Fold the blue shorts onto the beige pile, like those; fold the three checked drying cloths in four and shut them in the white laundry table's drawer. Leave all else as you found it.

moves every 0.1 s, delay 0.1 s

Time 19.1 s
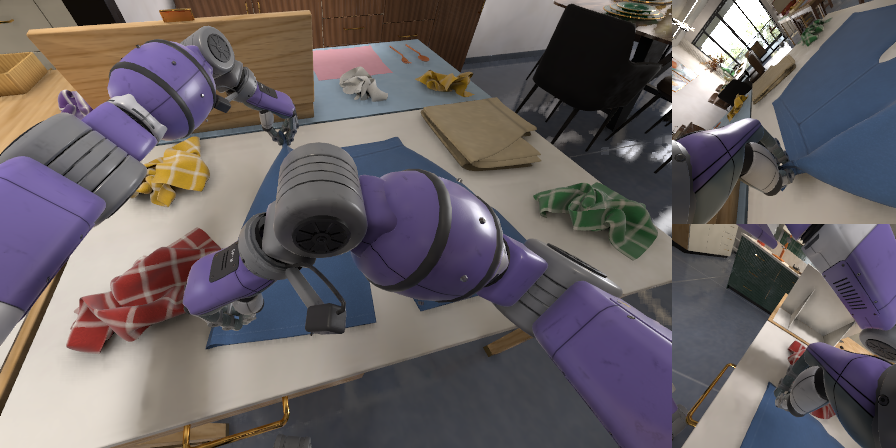C552 R467584280496600499401496488000t515543624i521553626m504551625r488552622e559570283 L465592389493599514406498466000t519456622i521440626m504444625r488449622e429546306 E508552

R493506502500501498500t500492500i500507500m500508500r500508500
R493507502501501498500t500497501i500502500m500503501r500503500
R493507502501501499500t500493501i500507500m500508501r500507500
R494507502500502499500t501497501i500502500m500503501r500503500
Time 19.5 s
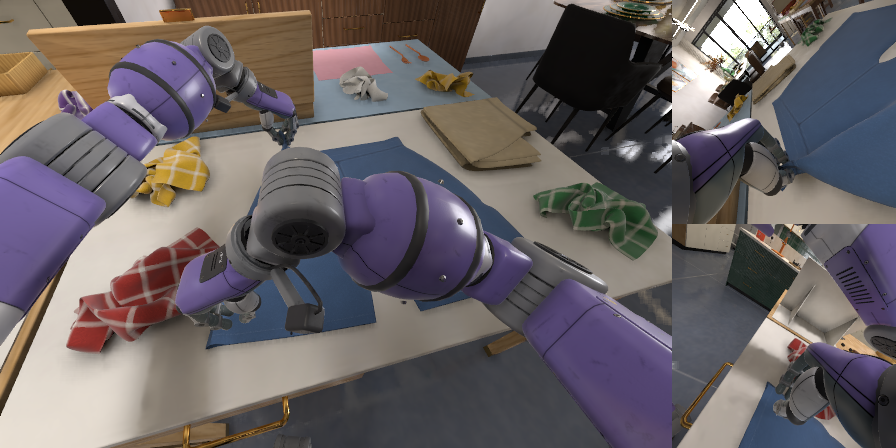C552 R465586281498600500401498489010t514534624i521559626m504559625r488560622e556570284 L465592389493599514406498466000t519456622i521440626m504444625r488449622e429546306 E508552

R494508501t501494500i500506500m500506500r500506500
R494509501t500499500i499500500m500501500r500501500
R494510502500501500500t500494500i500506500m500506500r500506500
R495510502500502499500t500499500i500501500m500501500r500501500
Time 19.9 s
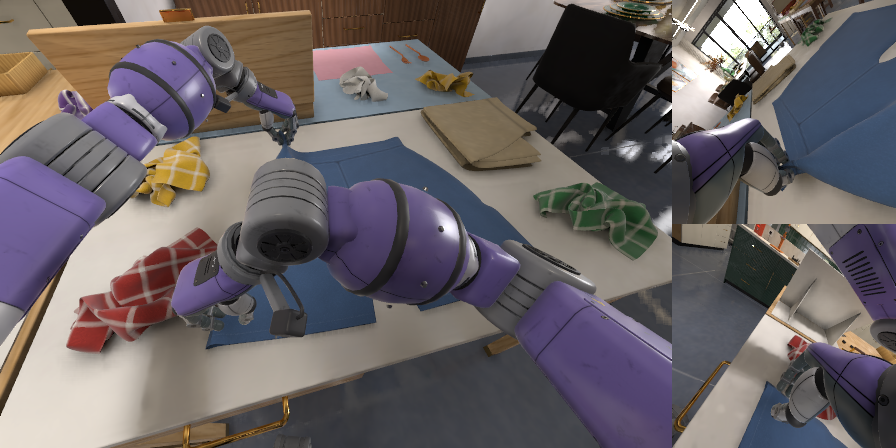C552 R462590281499600500400499491020t515529625i521564626m504564626r488565622e554571284 L465592389493599514406498466000t519456622i521440626m504444625r488449622e429546306 E508552

R495510501t500494500i500506500m500506500r500506500
R495511501t500499500i500501500m500500499r500501500
R495511501500501500500t500494500i500506500m500506500r500506500
R496511501t500499500i500501500m500501500r500501500
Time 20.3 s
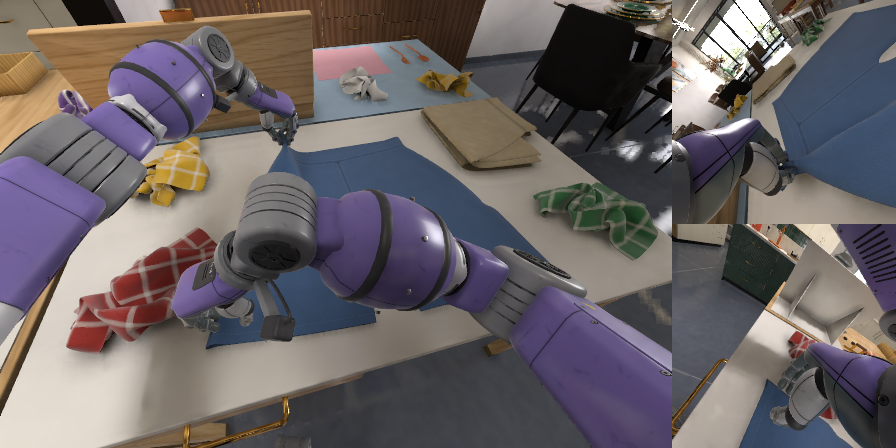C552 R460595282500600499400500493028t515525625i521568626m504568625r488569622e552573282 L465592389493599514406498466000t519456622i521440626m504444625r488449622e429546306 E508552

R496511501501501500500t500494500i500506500m500506500r500506500
R496511501501501500500t500499500i500501500m500501500r500501500
R497512501500502500500t500494500i500506500m500506500r500506500
R498514501t500499500i500500499m500501500r500501500
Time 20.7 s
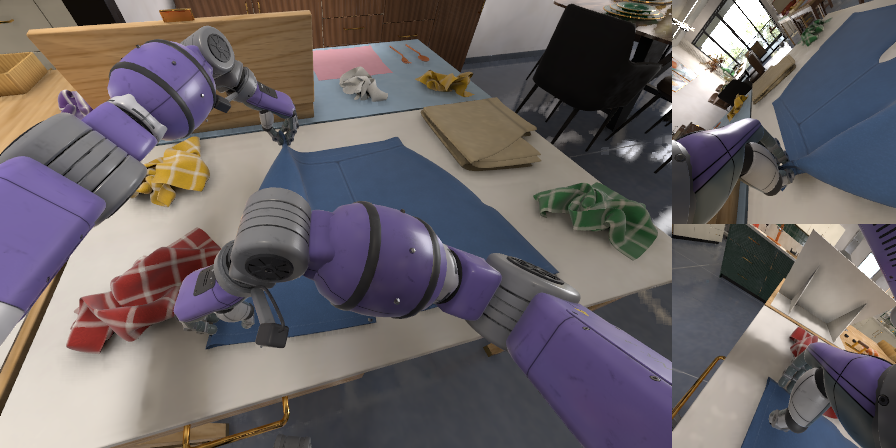C552 R458599282500600500400500494037t515521625i521573626m504573626r488574622e551575281 L465592389493599514406498466000t519456622i521440626m504444625r488449622e429546306 E508552

R498515501t500494500i500506500m500506500r500506500
R499515501i500504500
R500512500
R500509500r500501500
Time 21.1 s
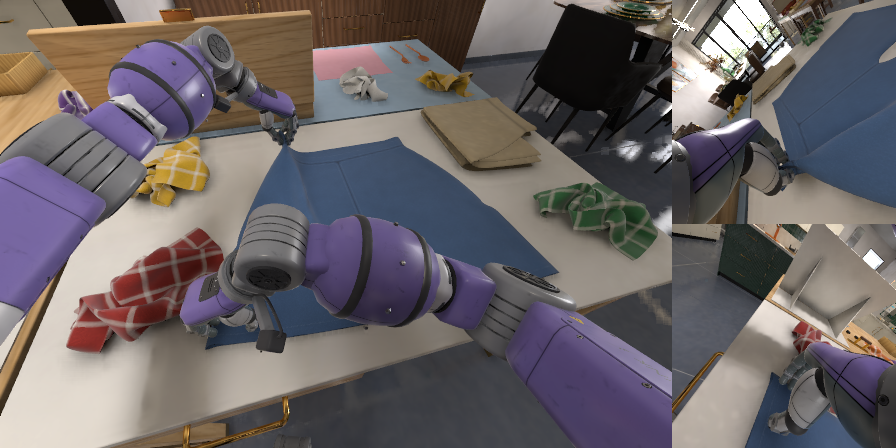C552 R457605283500600500400500496046t515517625i521577626m504578626r488578622e552577279 L465592389493599514406498466000t519456622i521440626m504444625r488449622e429546306 E508552

hold
hold
hold
R501504500t501504500i500498500m500499500r500494500
R502504500t501510499i500495500m500498500r500493500
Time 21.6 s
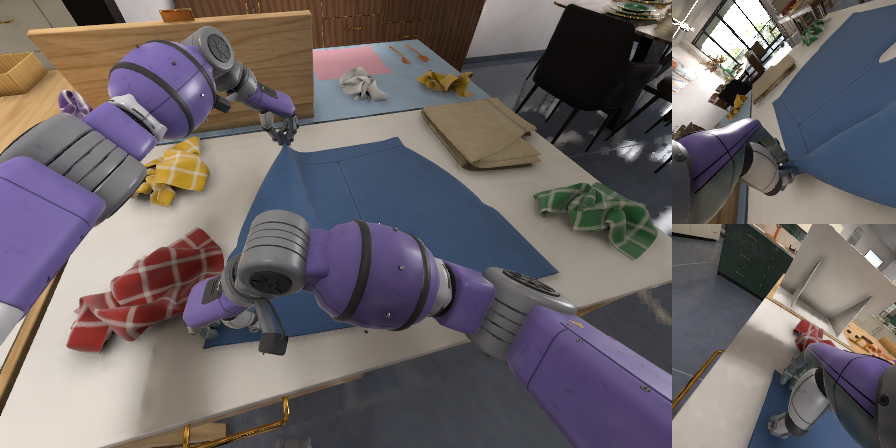C552 R457606283500600500400500496048t514515625i521578625m504578625r488579622e552578279 L465592389493599514406498466000t519456622i521440626m504444625r488449622e429546306 E508552

Rt502519496i500490498m500495499
R503504500t503530492i499484496m501492498r500496500
Rt503533489i499480495m501489497r500496500
R503502500t502522492m500491498r500495500
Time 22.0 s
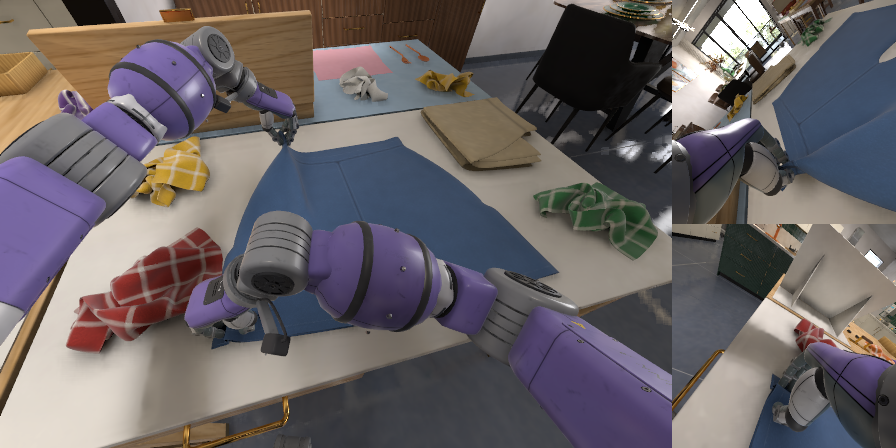C552 R458606283500600500400500496017t517537620i521566623m504571623r488572622e552578278 L465592389493599514406498466000t519456622i521440626m504444625r488449622e429546306 E508552

Rt501509498i500492499m500492500r500494500
R502501501t500501501i500494500r500494500
R502501501t500498502i500496500r500494500
R503502500t499496503m500498501r500494500
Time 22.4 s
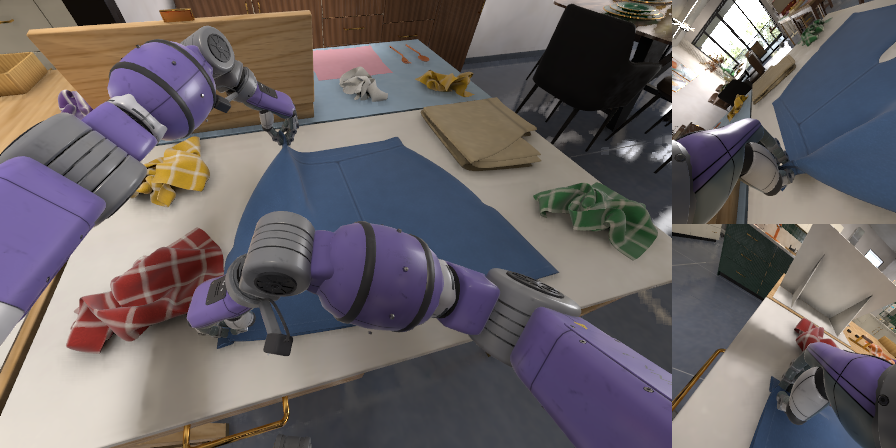C552 R458606283500600500400500496001t517546618i520560623m504563623r488565622e553578278 L465592389493599514406498466000t519456622i521440626m504444625r488449622e429546306 E508552

R503502500t499494503i500498500m500499501
R503502500t499496502r500497500
Rr500497500
R503502500t500501500i500498500m500499500
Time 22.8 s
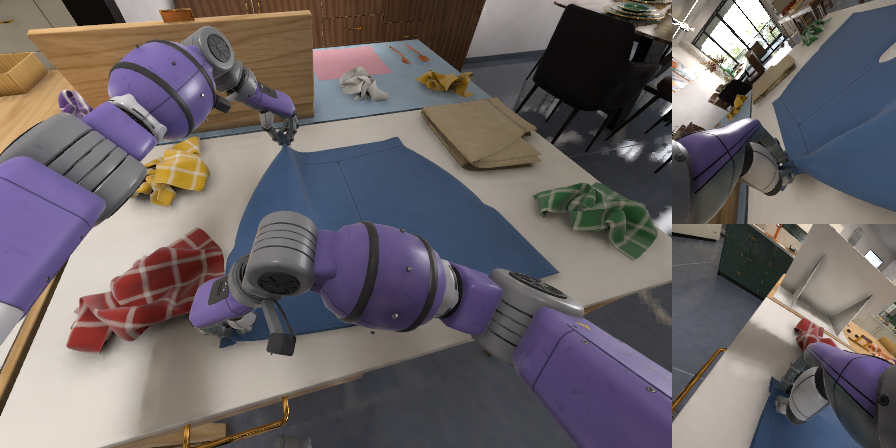C552 R459606283500600500400500496005t516541621i520559624m504562624r488560622e554578278 L465592389493599514406498466000t519456622i521440626m504444625r488449622e429546306 E508552

Rt501508498i500494499m500497500
R503502500t502513495i500491497m500495499
Rt503523489i500485494m500492498r500499499
R503502500t503524487i499483493m500492497r500498499
